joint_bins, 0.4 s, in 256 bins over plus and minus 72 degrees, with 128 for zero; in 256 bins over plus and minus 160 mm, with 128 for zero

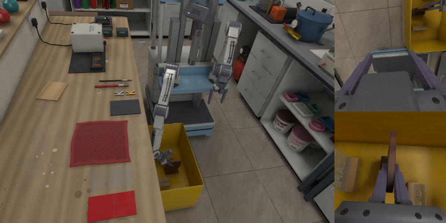R joints 23 104 54 44 51 31, 683 -212 185, -5 61 -79, 100 -1 -7, 12. L joints -24 3 125 0 52 24, 560 60 681, 0 0 -100, 0 -100 0, 80. Torso joints 350. Camera 1564 -568 1607, -70 21 -68, 20 97 9

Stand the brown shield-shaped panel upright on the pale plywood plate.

128 116 143 130 126 125 0 128 128 128 128 128 128 255 128
